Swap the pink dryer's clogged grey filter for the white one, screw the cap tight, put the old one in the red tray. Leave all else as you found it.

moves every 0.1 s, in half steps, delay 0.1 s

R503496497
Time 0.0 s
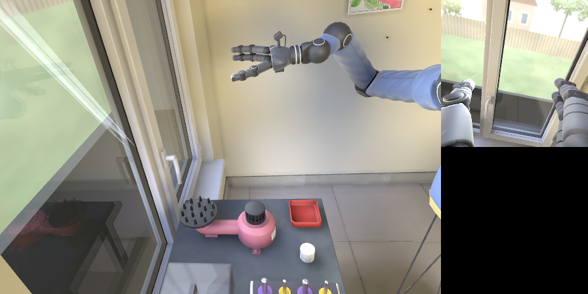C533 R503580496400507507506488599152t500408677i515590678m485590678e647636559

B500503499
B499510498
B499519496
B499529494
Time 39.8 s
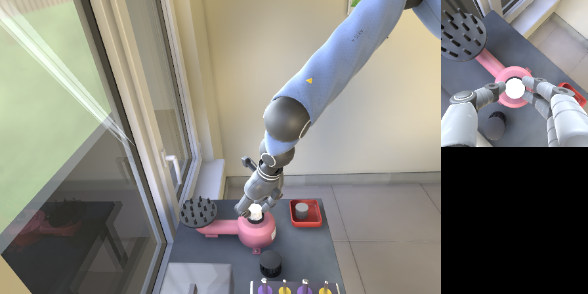C533 R505657405480593530583500555029t500472676i515524678m485525678e600524433

R500506497
R500504497t500507498i500494499m500495499
Rt500502500i500498500m500498500
R501502498t500499500i500501500m500501500
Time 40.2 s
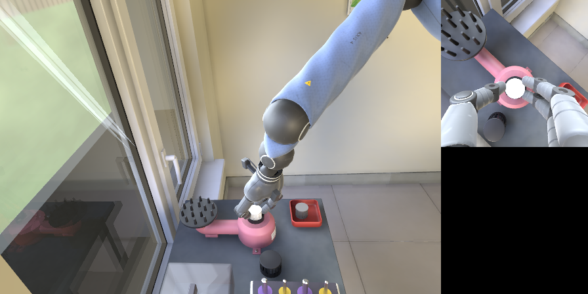C533 R505658405480593530583500555030t500472676i515524678m485526677e598524433

Rt500497500i500502500m500502500
Rt500496500i500503500m500503500
Rt500496500i500504500m500504501
Rt500495500i500509499m500507500
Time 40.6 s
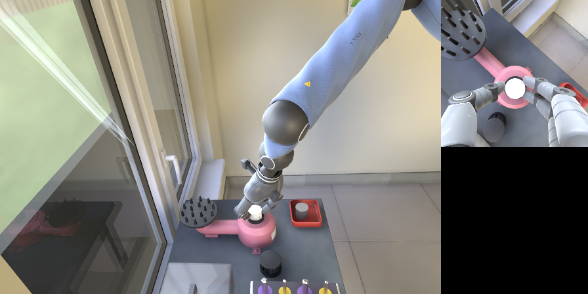C533 R505659405480593530583500555035t500470676i515526678m485528677e598524433

Rt500496500m500506500
Rt500497500i500505500m500505500
Rm500502500
hold
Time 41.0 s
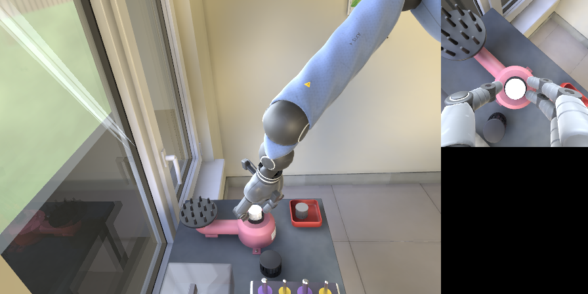C533 R505659405480593530583500555047t500465676i515535678m485535678e598524433

hold
R501490498t500498500i500502500m500501500
R501482498
R503470497
R503462490498502499500t500496500i500504500m500504500
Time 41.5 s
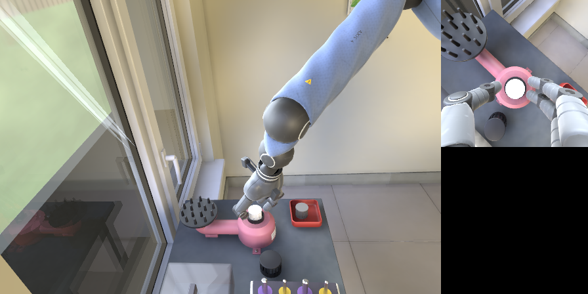C533 R505657405480593530583500555050t500463676i515536678m485536678e599524433

R509466461491506495500t500488500i500511500m500512500e500496497
R516482428481512492500t500489500
R520516407470518486500
R522546401466520482500
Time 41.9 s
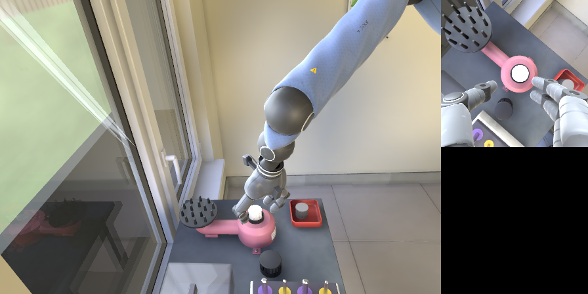C533 R507652395486597522587502550070t500453677i515545678m485546678e600521432

R519562412469518482500e462552508
R515560429475514487500
R513546451484510492500
R510526469491506495500
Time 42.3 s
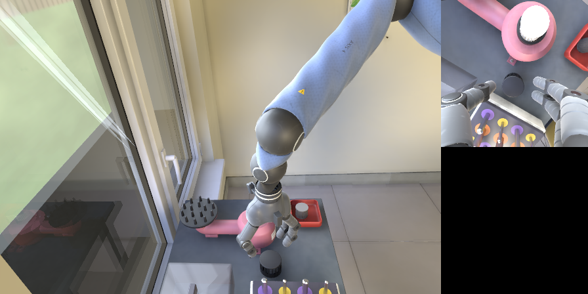C533 R511665378498600503592500538073t500451676i515547678m485547678e592529432

R506510484
hold
hold
hold
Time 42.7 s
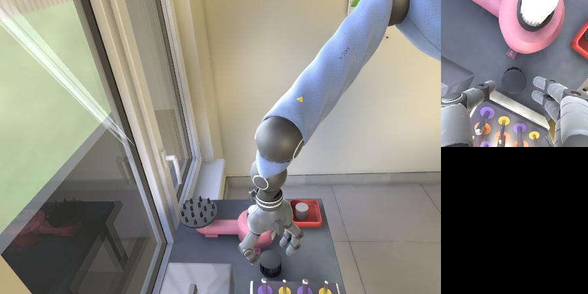C533 R512667375500600501593500537073t500451676i515547678m485547678e590531432

hold
R498506499t500502500i500498500m500498500
R498518499t500509499i500493499m500493500
R498532499t500503500i500498500m500498500
